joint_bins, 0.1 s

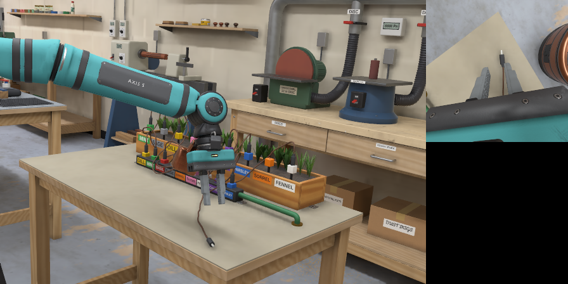R joints 36 5 101 -22 73 -88, 537 -443 109, -19 -30 -93, -85 52 0, 28. Camera -398 -1068 505, 81 55 -22, 57 -82 6

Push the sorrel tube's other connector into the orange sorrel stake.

129 129 133 127 124 134 64
